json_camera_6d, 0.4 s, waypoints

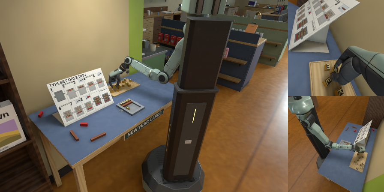R -266 -95 1632, -10 85 52, -99 -4 -11, 9, tips 20 36 148, 21 75 150, 8 53 77, -14 50 69. Base. Camera 835, 4 -86 -51
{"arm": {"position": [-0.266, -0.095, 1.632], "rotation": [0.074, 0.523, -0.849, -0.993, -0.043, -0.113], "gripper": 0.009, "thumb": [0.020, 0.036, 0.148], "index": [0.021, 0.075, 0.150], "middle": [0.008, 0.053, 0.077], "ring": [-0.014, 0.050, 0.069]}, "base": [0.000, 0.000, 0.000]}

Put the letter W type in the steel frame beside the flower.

{"arm": {"position": [-0.224, -0.073, 1.598], "rotation": [0.596, 0.440, -0.672, -0.798, 0.234, -0.555], "gripper": 0.000, "thumb": [0.021, 0.049, 0.144], "index": [0.023, 0.063, 0.146], "middle": [0.008, 0.053, 0.077], "ring": [-0.014, 0.052, 0.067]}, "base": [0.000, 0.000, 0.000]}
